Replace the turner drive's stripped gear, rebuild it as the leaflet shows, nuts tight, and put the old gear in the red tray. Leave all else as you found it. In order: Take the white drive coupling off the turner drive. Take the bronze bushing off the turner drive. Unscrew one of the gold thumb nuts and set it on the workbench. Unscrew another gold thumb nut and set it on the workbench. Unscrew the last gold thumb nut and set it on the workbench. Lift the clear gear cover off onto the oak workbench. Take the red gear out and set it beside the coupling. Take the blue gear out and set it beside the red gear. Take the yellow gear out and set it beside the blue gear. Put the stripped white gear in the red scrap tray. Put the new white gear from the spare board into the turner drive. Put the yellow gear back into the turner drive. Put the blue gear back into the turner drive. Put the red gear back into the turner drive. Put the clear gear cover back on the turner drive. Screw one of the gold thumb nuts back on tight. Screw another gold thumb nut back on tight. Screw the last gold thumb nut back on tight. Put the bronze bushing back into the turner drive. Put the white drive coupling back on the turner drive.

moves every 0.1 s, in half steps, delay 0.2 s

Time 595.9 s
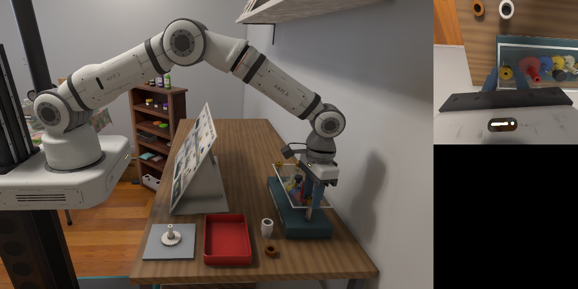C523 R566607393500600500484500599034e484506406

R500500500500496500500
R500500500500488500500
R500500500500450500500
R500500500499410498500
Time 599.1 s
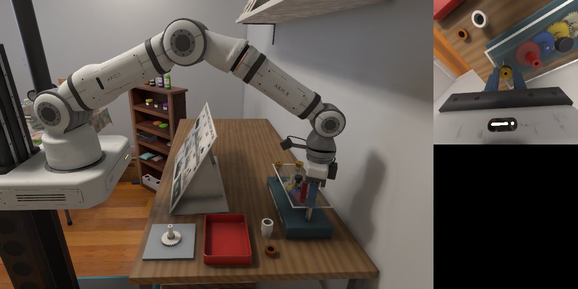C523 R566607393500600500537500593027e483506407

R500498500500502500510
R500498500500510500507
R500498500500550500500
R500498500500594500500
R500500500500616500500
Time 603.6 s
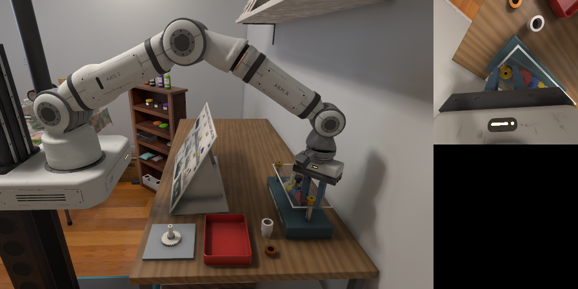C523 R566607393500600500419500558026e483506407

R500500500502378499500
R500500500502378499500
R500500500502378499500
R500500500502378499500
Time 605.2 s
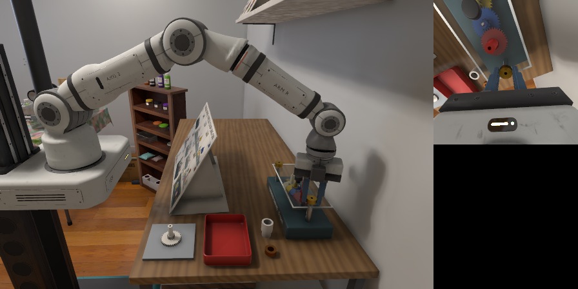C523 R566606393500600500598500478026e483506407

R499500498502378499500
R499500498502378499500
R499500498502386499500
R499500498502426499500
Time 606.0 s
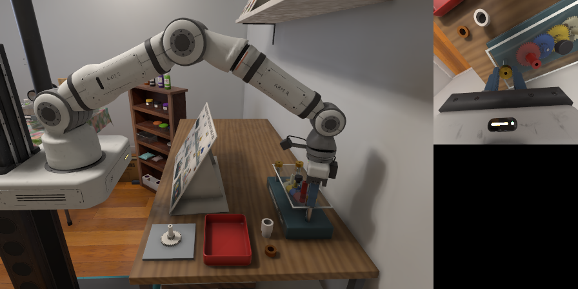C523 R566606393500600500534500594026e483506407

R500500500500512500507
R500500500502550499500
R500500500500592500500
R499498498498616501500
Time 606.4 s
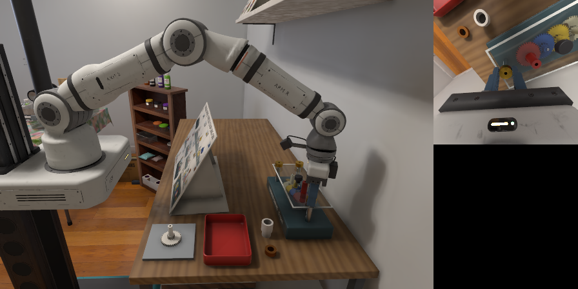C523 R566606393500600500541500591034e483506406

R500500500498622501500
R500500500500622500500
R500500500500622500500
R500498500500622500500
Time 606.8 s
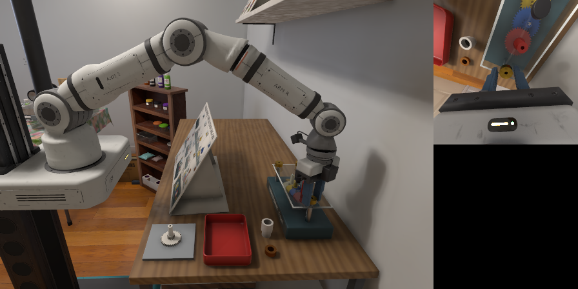C523 R566606393500600500591500542033e483506407

R500500500498622501500
R498500501499622503500
R498500501501622502500
R500498500500622500500
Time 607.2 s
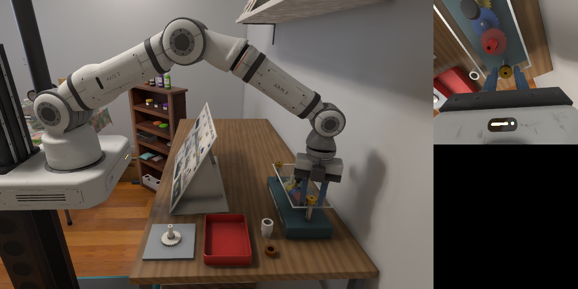C523 R566606393500600500590500456033e483506407

R500498500500622500500
R500500500498622501500
R499500498498622501500
R500500500500622500500
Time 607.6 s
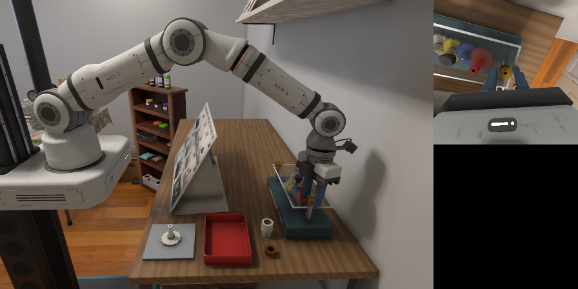C523 R566606393500600500512500401033e483506407

R500500500500624500500
R498500501501624502500
R500500500501622502500
R500500500500622500500
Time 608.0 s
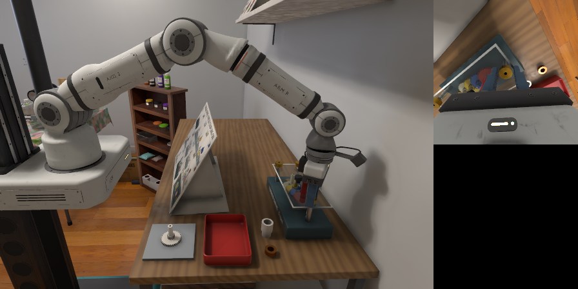C523 R566607393500600500439500421033e483506407

R500500500498622501500
R498498501498622501500
R500500500500622500500
R500500500500622500500
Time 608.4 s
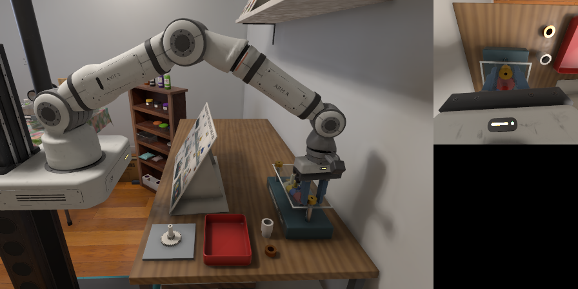C523 R566607393500600500400500508033e484506407

R499500498500622500500
R500498500498622501500
R500498500498614501500
R500500500500572500500
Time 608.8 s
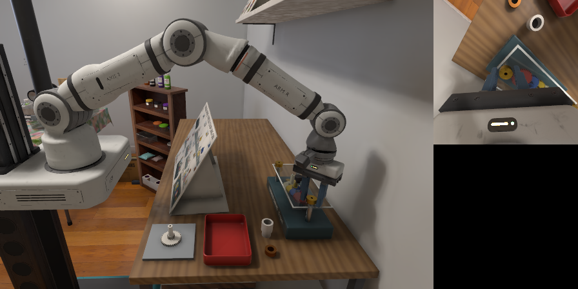C523 R566607393500600500443500582033e483506406

R500500500500528500500
hold
hold
R498500501500498500467
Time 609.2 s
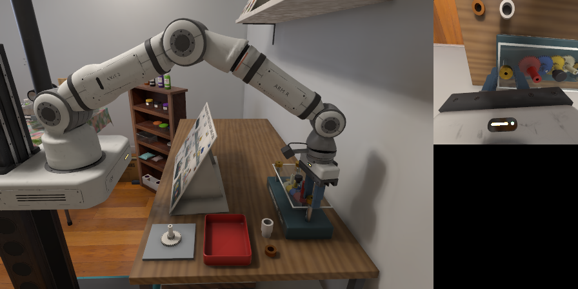C523 R566607393500600500484500599033e484506406

hold
R500500500500496500500
R500500500500488500500
R500500500500450500500
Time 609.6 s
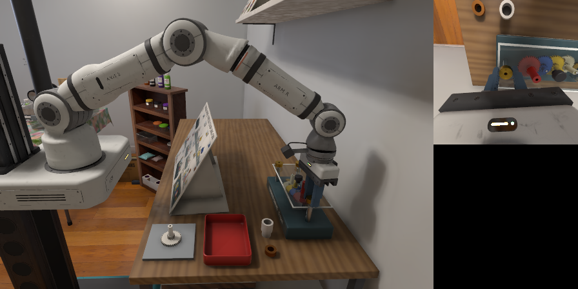C523 R566607393500600500483500598027e483506407

R500500500502410499500
R500500500502386499500
R500500500502380499500
R500500500502378499500
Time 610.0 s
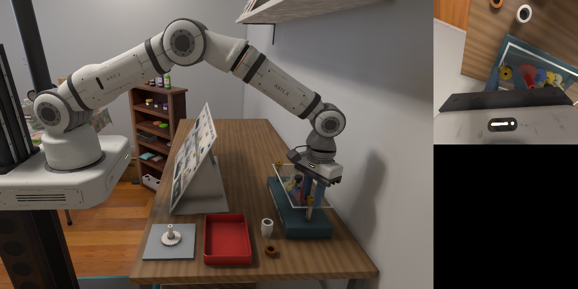C523 R566607393500600500433500574026e484506407

R500500500502378499500
R500500500502378499500
R500500500502378499500
R500500500502378499500
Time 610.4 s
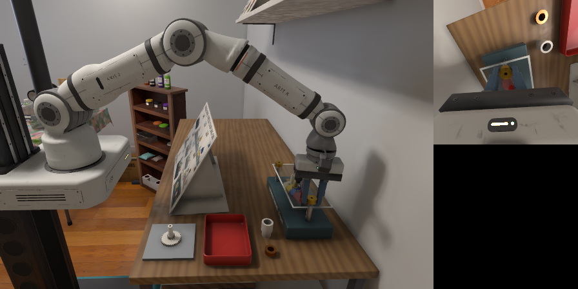C523 R566607393500600500400500496026e484506407

R500500500502378499500
R498500501502378499500
R498498501502378499500
R498498501502378499500
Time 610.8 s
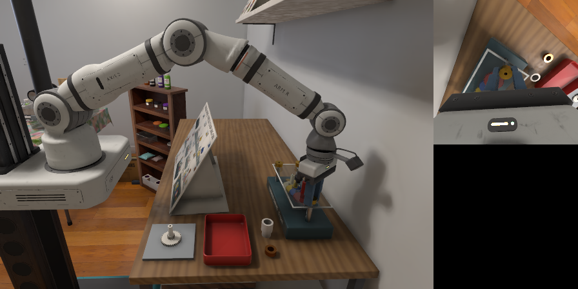C523 R566607393500600500432500427026e484506407

R497498499502378499500
R497498499502378499500
R497498499503378501500
R499498498503378501500
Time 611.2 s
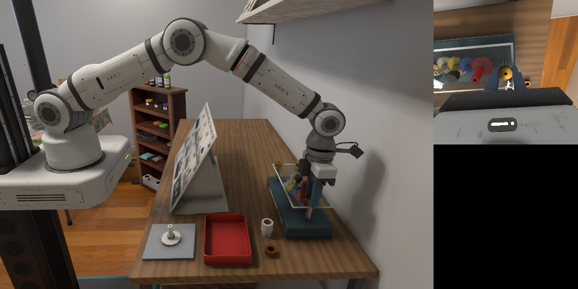C523 R566607393500600499513499401026e483506407

R499498498502378499500
R499498498502378499500
R499498498500376500500
R499498498500376500500
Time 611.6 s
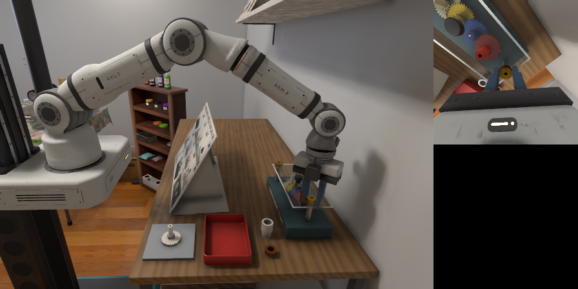C523 R566607393500600500585500447026e483506407

R499498498502378499500
R499498498502378499500
R499498498500378500500
R499498498500378500500
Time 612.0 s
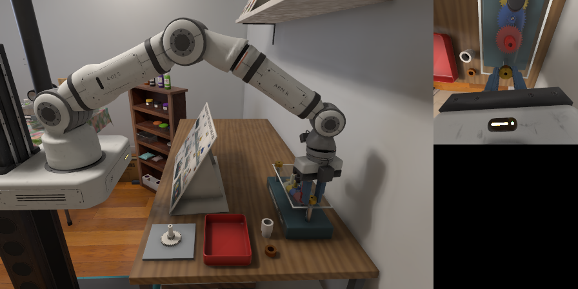C523 R566606393500600500590500543026e483506407

R499498498502386499500
R499498498502426499500
hold
hold
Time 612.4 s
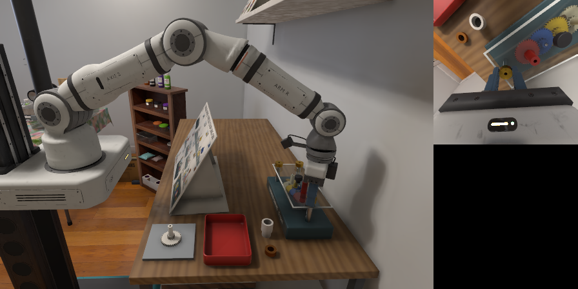C523 R566606393500600500540500592026e483506407

R500498500502500499500
hold
R500498500502500499510
R500498500502502499507
R500498500500510500500
R500498500500544500500
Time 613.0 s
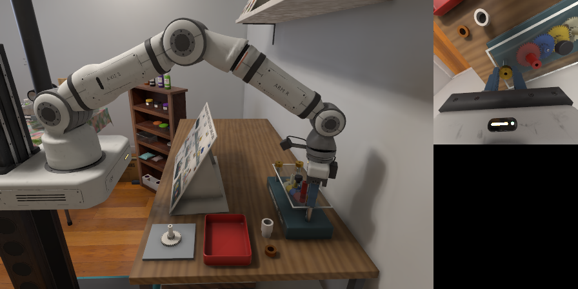C523 R566606393500600500535500594027e483506407

R500500500500582500500
R500502500500602500500
R500500500500608500500
R500500500500608500500
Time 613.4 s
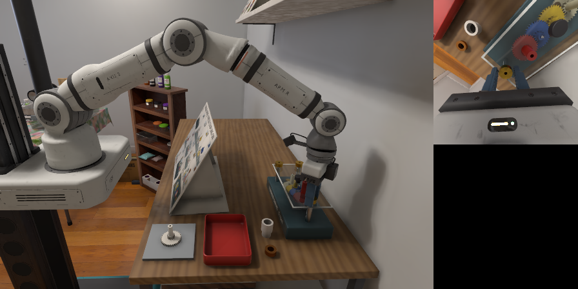C523 R566606393500600500569500573033e483506407

R499498498500608500500
R497500499500608500500
R498500501498608501500
R500500500499608503500
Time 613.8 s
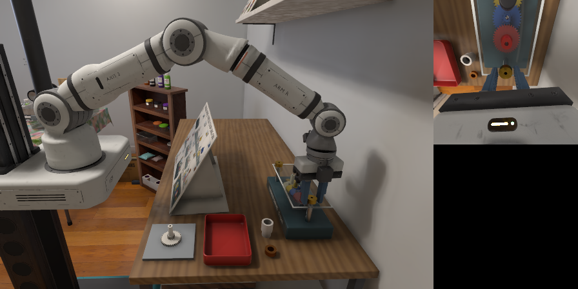C523 R566606393500600500600500493033e483506406

R500498500501608502500
R500498500500608500500
R500498500498608501500
R500500500498608501500
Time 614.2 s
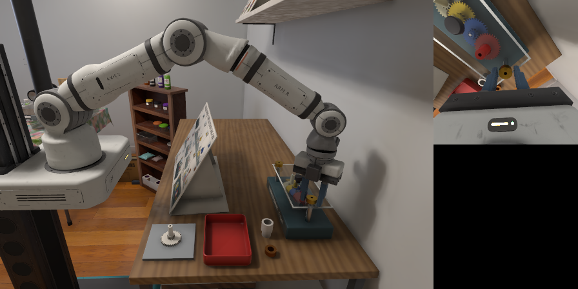C523 R566606393500600500573500431033e483506406

R500502500500608500500
R498500501500608500500
R498498501500602500500
R500498500500566500500
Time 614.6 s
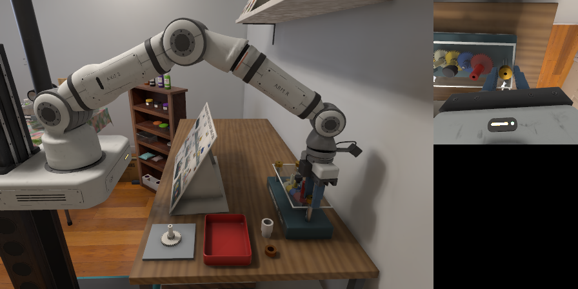C523 R566606393500600500493500400033e483506407

hold
hold
hold
R500500500500498500467
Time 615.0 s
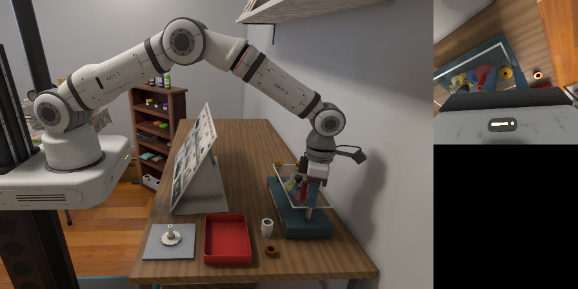C523 R566606393500600500465500406033e483506407

hold
R500500500500496500500
R498500501500488500500
R499500498500456500500
R499500498500422500500
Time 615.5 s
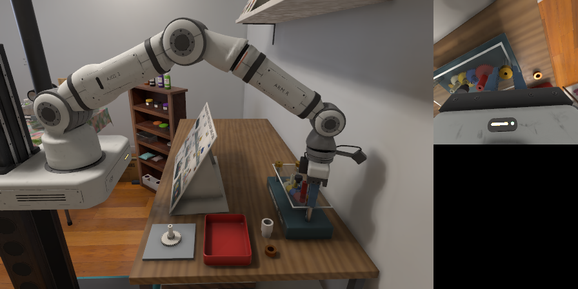C523 R566606393500600500467500405027e483506407

R499500498500400500500
R499500498500394500500
R499500498502392499500
R499500498502392499500
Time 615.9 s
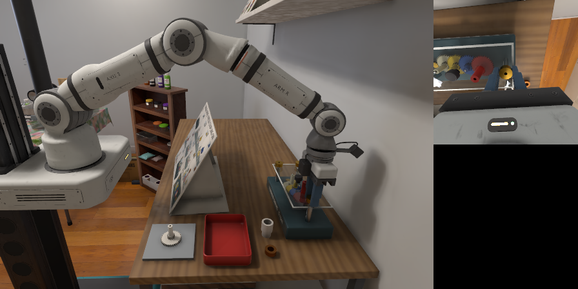C523 R566606393500600500524500403026e483506407

R499500498502392499500
R499500498500392500500
R499500498500392500500
R499500498502392499500
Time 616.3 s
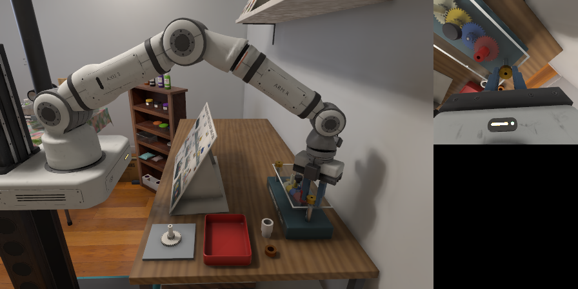C523 R566606393500600500580500440026e483506407

R499500498502392499500
R499500498502392499500
R499500498501392497500
R499500498501392497500
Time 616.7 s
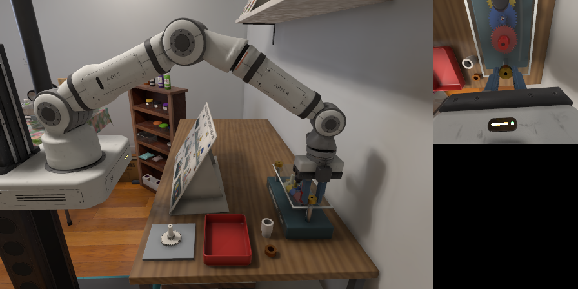C523 R566606393500600500597500523026e483506407

R500500500500390500500
R500500500500398500500
R500496500500436500500
R500494500500476500500
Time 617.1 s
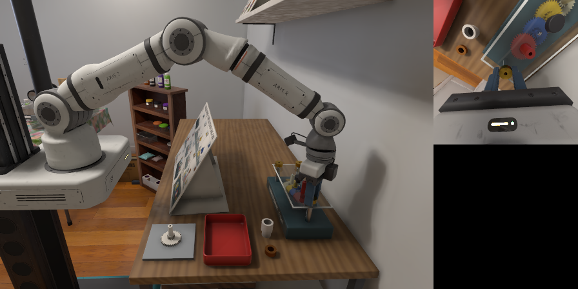C523 R566606393500600500560500580026e483506406

R500494500
R500496500
hold
hold
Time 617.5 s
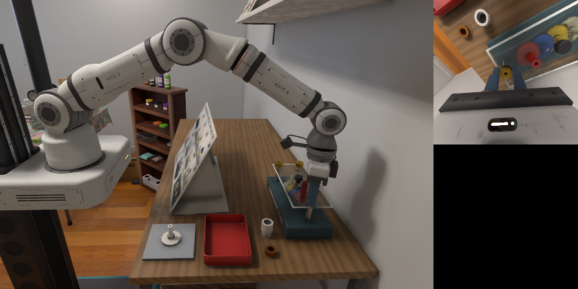C523 R566606393500600500535500594026e483506407

R498486492500512500500
R496476481500532500500
R492480463500566500500
R490494446500596500500
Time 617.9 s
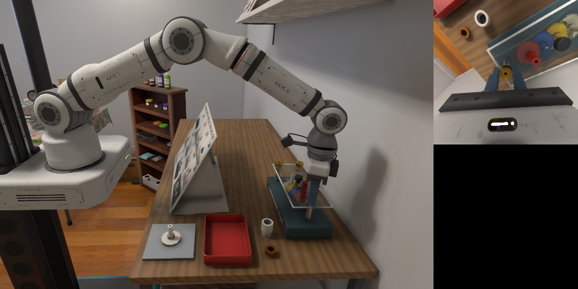C523 R566604392500600500541500591026e483505406

R489514437500610500500
R488534435498610501500
R491558448498592501500
R492574463498568501500
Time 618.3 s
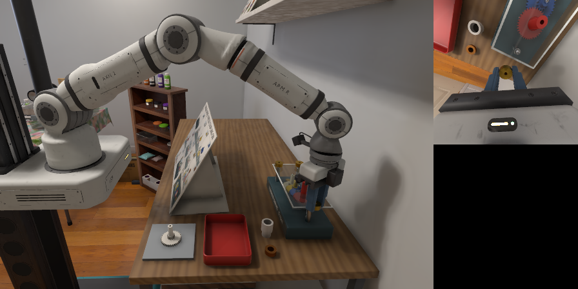C523 R564604380500600501589500545026e482505401

R495582480500540500500
R498582489500520500500
R500578496
R500568500499502498500
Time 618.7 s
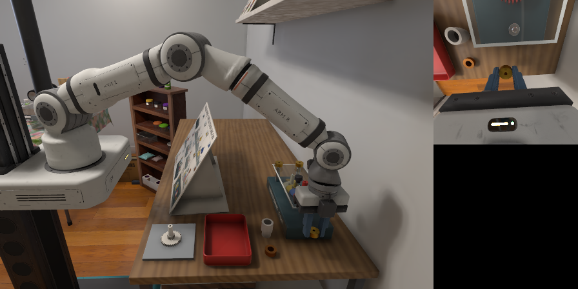C523 R562620373500600500600500503026e484513396

R500548500
R498528501
R500510500
hold
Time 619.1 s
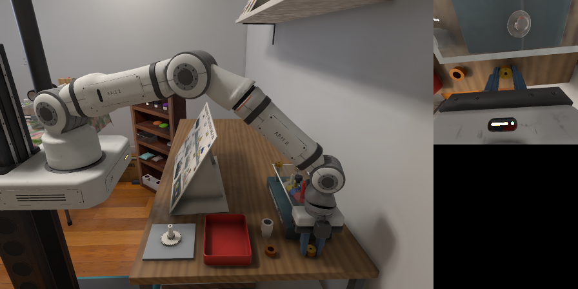C523 R562633373500600500600500501026e487523395

R500502500
hold
R500502500500500500512
hold
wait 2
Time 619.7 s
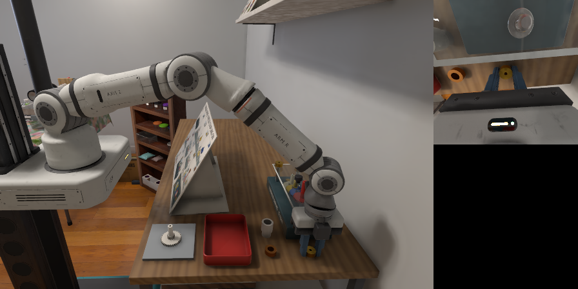C523 R562633373500600500600500501027e487523395

hold
hold
R500478500
R499454503500504500500
